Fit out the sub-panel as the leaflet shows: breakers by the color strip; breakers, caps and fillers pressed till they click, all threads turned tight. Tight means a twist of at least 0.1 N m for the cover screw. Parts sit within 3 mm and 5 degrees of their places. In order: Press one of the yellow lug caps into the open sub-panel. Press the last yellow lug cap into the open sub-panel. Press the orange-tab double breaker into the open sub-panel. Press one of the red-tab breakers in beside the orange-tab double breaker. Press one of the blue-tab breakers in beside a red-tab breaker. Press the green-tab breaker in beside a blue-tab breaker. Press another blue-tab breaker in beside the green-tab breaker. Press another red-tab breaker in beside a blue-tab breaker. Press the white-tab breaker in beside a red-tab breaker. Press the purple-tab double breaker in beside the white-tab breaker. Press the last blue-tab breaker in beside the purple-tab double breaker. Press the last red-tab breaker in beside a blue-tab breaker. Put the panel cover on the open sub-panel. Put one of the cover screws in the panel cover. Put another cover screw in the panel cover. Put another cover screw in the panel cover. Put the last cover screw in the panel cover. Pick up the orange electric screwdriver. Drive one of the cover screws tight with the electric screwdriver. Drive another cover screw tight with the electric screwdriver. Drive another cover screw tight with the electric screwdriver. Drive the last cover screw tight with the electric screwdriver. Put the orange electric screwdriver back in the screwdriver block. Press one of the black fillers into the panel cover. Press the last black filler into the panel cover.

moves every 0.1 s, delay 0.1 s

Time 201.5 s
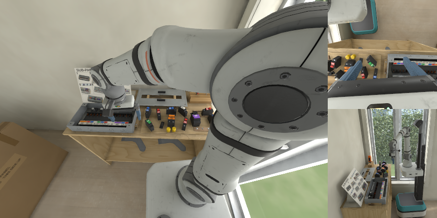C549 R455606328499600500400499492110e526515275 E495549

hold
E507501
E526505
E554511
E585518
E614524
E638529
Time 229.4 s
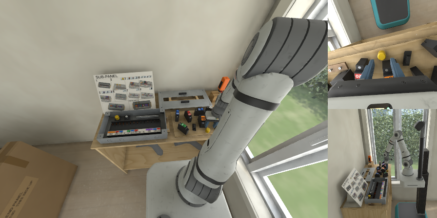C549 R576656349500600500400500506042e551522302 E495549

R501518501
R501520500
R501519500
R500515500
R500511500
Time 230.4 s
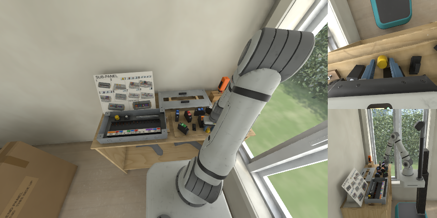C549 R577669350500600500400500506037e557527312 E495549

R500500500
hold
hold
hold
hold
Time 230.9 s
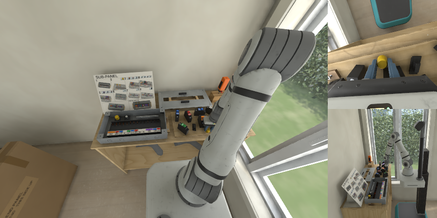C549 R577669350500600500400500506027e557527312 E495549

hold
R500494500
R500486500
R499473500
R496463500
R483457503
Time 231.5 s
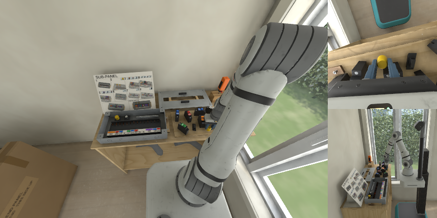C549 R576658350500600501400500506027e551522303 E495549

R467459506499500500500
R452470509
R443483511
R438493511
R437498512
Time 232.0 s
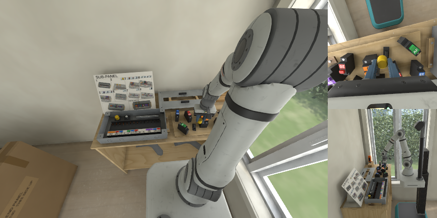C549 R554645354501600500400501506027e540518293 E495549

R437501512500500500500
R437502512
R436501512
R436501512
R437501512
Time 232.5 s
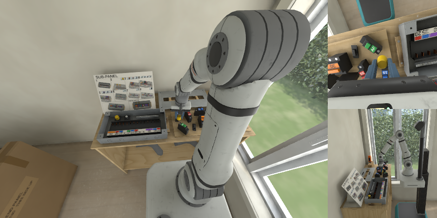C549 R518645361501600500400501506027e529519297 E495549

R437501512
R436501512
R436501513
R436501513
R436501513
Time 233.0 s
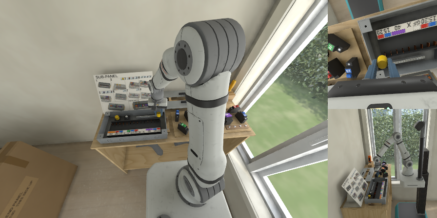C549 R488645367501600500400501506027e518522304 E495549

R436501513
R436502513
R436502513
R437503512
R438508512
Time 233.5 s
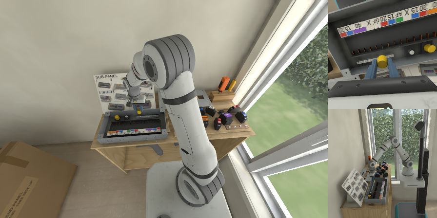C549 R454645373501600499400501506027e502530313 E495549

R441515512
R453525510
R468530507
R483526504501500501500
R493518501
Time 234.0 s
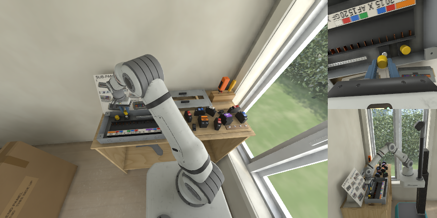C549 R430655378501600499400501506027e485544321 E495549

R499510499
hold
hold
hold
R500503499
R499507498
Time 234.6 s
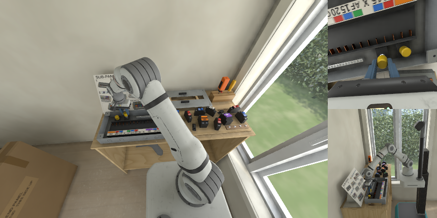C549 R429659378500600500400500506027e483547322 E495549

R499510498
R500511499
R500512500
R500511500
R500510500
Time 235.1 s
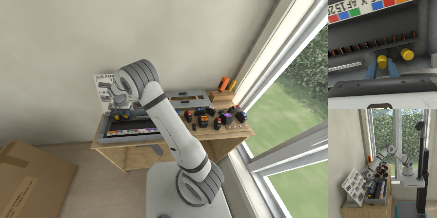C549 R429664377500600500400500506027e481549324 E495549

R500509500
R500508500
R500508500
R500508500
hold
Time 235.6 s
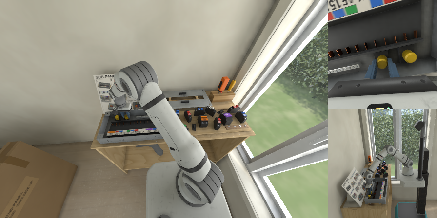C549 R429667378500600500400500506027e480551325 E495549

hold
R500504500500500499510
R500500500500500499511
R500499500
hold
hold
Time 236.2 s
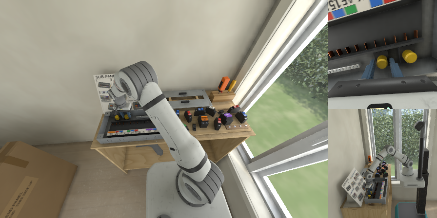C549 R429667377500600500400500506038e480550325 E495549

R500498500
R500493500
R501485500
R503471500
R509461499500503500522
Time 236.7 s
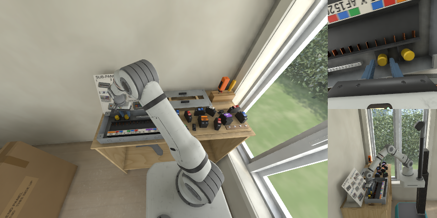C549 R429662377501600500400501506038e481549324 E495549

R528461497500509500500
R548470496500514500500
R561483495500518500500
R566494494500520500500
R567499494500521500500
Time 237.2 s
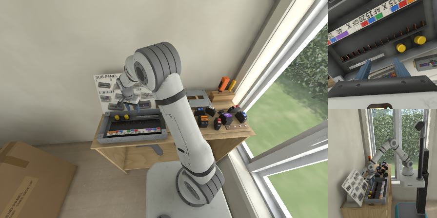C549 R450647376500600500404500528060e495535316 E495549

R568500494500521500500
R568500494499520499500
R567500494499520499500
R566500495500520499500
R567500494500520499500
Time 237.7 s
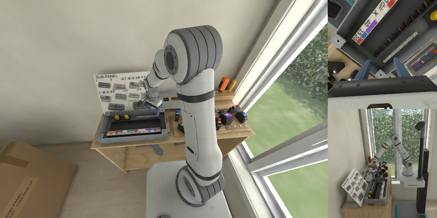C549 R486647373499600500421500561060e514526311 E495549

R567500494500520499500
R567500494500521499500
R567500495500521499500
R567500495500520499500
R567500495500520499500
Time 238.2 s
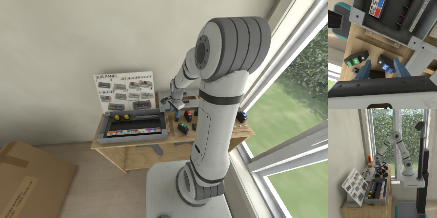C549 R521647370500600500449500586060e528521305 E495549

R567500495500520499500
R567500495500521499500
R566500495500520499500
R560500496500518499500
R551500497500515499500
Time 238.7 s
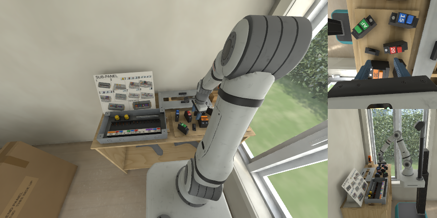C549 R556647366499600500483500599060e541521303 E495549

R536500498500511499500
R522500499500506499500
R510500500500503499500
hold
hold
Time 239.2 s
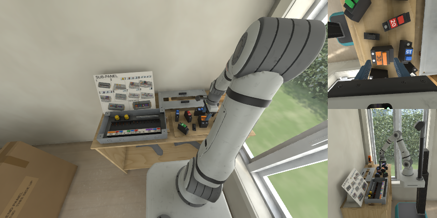C549 R570647365500600500498500600060e547522304 E495549

hold
R501505500500500500495
R502511500
R503518500
R502521500
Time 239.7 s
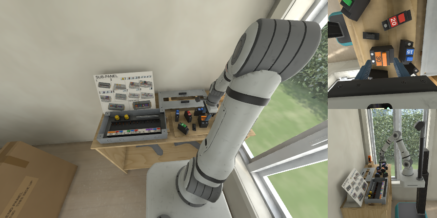C549 R571650365500600500498500600055e547522305 E495549

R501519500
R500514500
R500507499
hold
R500500500
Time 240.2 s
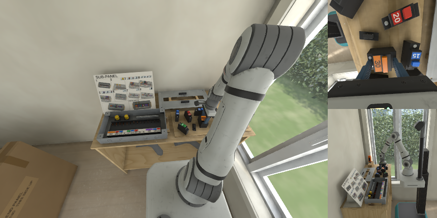C549 R571658365500600500498500600055e550525311 E495549

R500500500499500500478
hold
hold
hold
hold
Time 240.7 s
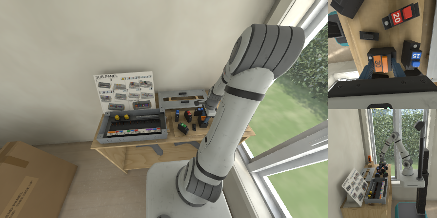C549 R571658365500600500498500600046e550525311 E495549

hold
hold
R500500500500500500500
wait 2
R500494500
R500485500
R499470501
R494458500
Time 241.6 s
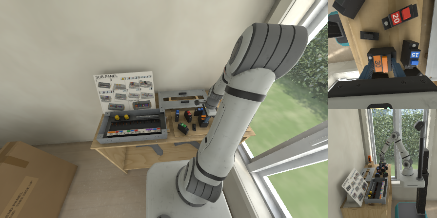C549 R571654365500600500498500600045e548523307 E495549

R477455498
R458460497500499500500
R443474496
R437487496
R434496496
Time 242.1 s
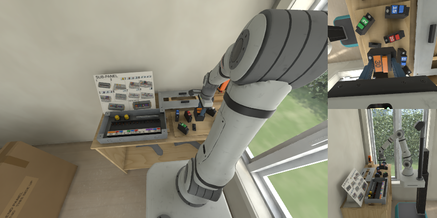C549 R555635365501600500497500600045e539518294 E495549

R433499496500499501500
R433500496
R433500496500499500500
R432500496
R432500496500499501500
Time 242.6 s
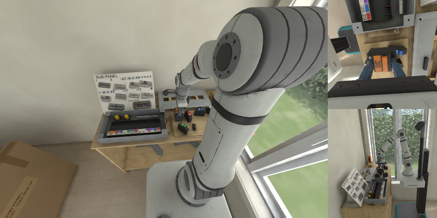C549 R520634363501600500496500600045e531517290 E495549

R433500496
R433500497500499501500
R432501497
R432501496
R432500496500499501500
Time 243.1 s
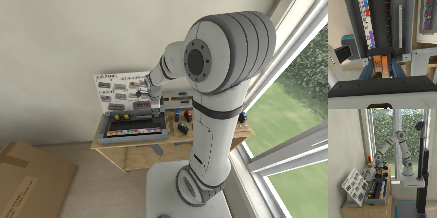C549 R481634360501600500494500600045e517520296 E495549

R432500497
R431500497
R431500497500499500500
R432500496
R432502496
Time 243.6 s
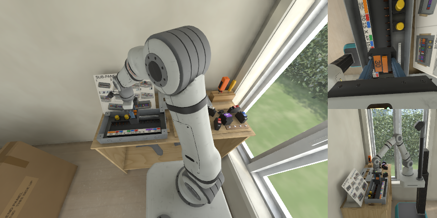C549 R445634359501600500493500600045e499527303 E495549

R432507497500499501500
R435513497
R447523498
R463530498
R480527499
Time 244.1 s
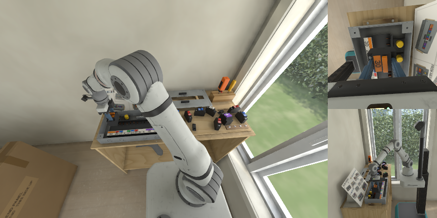C549 R416639357501600500492500600045e483538308 E495549

R492519500
R498510500
hold
hold
hold
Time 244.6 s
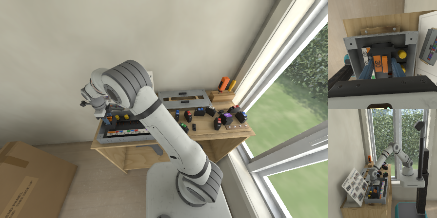C549 R410648357500600500492500600045e477543310 E495549

R500503499
R500507499
R500510499
R500511500
R501511500
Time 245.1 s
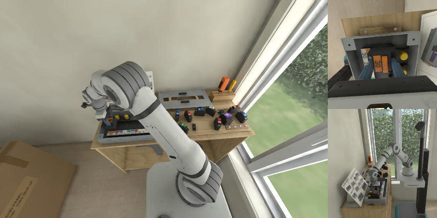C549 R410652356500600500492500600045e476544310 E495549

R500511500
R500510500
R500510500
R500509500
R500508500
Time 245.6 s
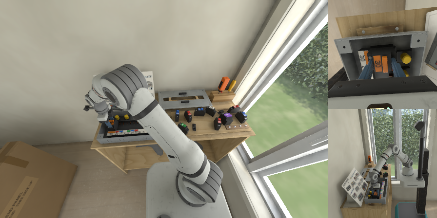C549 R410657357500600500492500600045e474547312 E495549

R500511500
R500514500
hold
hold
R500507500500500499510
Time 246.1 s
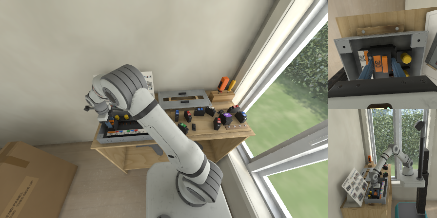C549 R410658357500600500492500600045e473547313 E495549

R500501500
R500499500
R500499501500500500500
hold
R500498500
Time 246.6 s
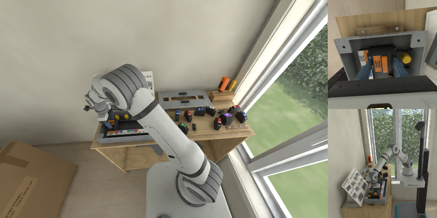C549 R410657357500600500492500600056e474547312 E495549

R500494500
R501488500500500500504
R509479501
R520474503500499500500
R539481505500498500500
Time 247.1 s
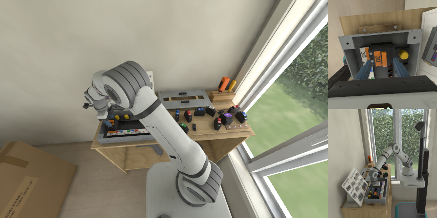C549 R414650357500600500491500600060e479542310 E495549

R554491508500497500500
R561498509500497500500
R562499509500497500500
R562500509500497500500
R562500509500496499500
